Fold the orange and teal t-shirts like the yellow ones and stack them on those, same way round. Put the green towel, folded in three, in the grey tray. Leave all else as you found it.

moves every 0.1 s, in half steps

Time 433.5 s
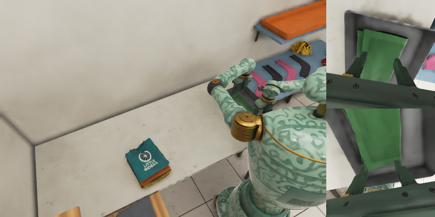C548 R630757453493600497593508536060e705692443 L610756504492600496592508539059e561700457

R524518512496508507500 L531518514496504507500
R521520508497506505500 L526522511
R517524508 L524524510501502502500
R514530506 L519530509
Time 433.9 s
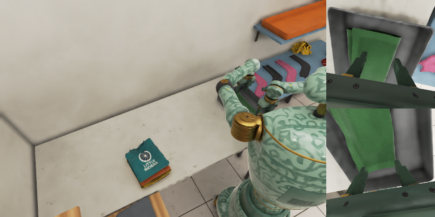C548 R634761455489599495594512532060e711696441 L616761507489599494592513537059e572701458

R514532506 L517536508
R512530505 L514536506
R509528502 L512530505
R504520501 L507522502
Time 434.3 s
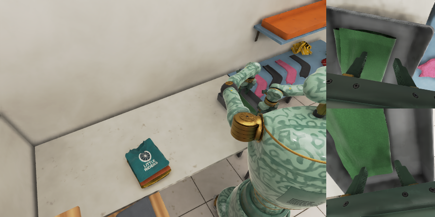C548 R637768456489599495594512532060e712699440 L619769508489599494592513537059e578705457

R502512499 L504514499
L500506500
hold
R500498500
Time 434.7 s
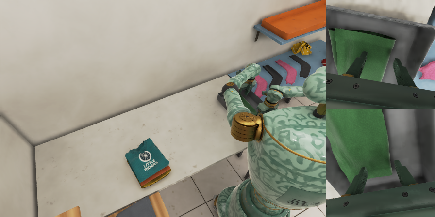C548 R637770456489599495594512532060e712700440 L620771508489599495592512537059e579706457

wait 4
R499498498
hold
hold
hold
R498506499 L499504498
R498514499 L499512498500498500500
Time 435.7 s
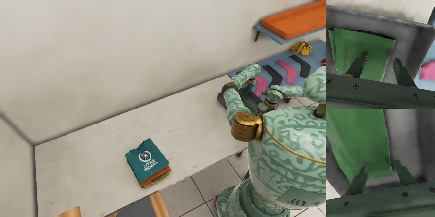C548 R637771456489599495594512532060e712701440 L620772508489599495592512537059e579706457

R497518497 L499514496
R497516497 L499512496
R499510498 L498508499
hold
